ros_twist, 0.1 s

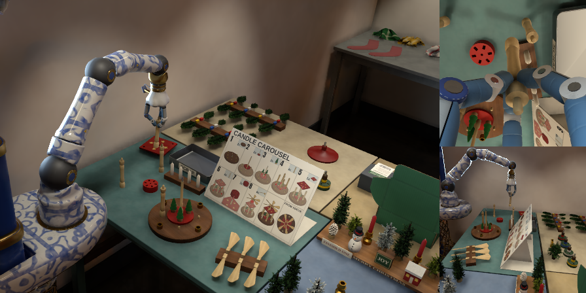R 591 99 991, 1 1 -100, 79 -62 0, 7, tips 0 -8 144, 11 7 145, -12 6 145. Base. Camera -660 -1124 1937, 70 50 -51, 62 -78 9

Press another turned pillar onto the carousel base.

twist: {linear: {x: -0.094, y: -0.222, z: -0.030}, angular: {x: 0.00, y: 0.00, z: 0.00}}
gripper: {position: 0.042}
thumb: {thumb_x: 0.000, thumb_y: 0.000, thumb_z: 0.000}
index: {index_x: 0.000, index_y: 0.000, index_z: 0.000}
middle: {middle_x: 0.000, middle_y: 0.000, middle_z: 0.000}
cmd_vel: {linear: {x: 0.000, y: 0.000}, angular: {z: 0.00}}
